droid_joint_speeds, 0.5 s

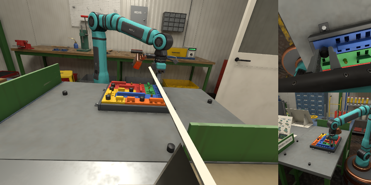R joints -28 -7 111 0 77 139, 515 240 62, -2 0 -100, 93 -37 -1, 21. Camera 1130 -166 303, -83 40 -39, 40 91 7

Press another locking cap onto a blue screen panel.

[0.00, 0.01, 0.03, 0.00, -0.04, 0.00, 1.00]
